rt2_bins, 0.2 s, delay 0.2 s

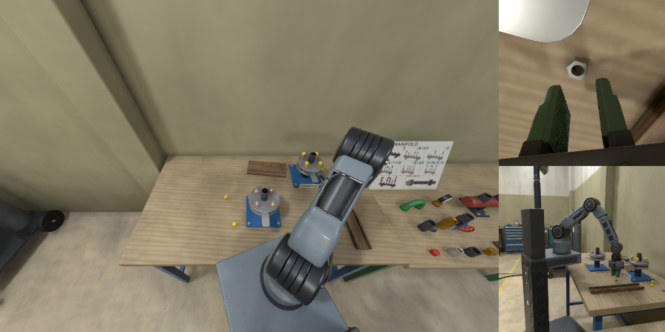R 288 -370 869, 0 0 -100, 11 -99 0, 27. Base. Head -21 48. Camera 14 138 1610, 63 -24 -74, -36 -93 0

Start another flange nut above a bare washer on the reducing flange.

0 130 128 120 128 128 128 167 128 128 128 128 128
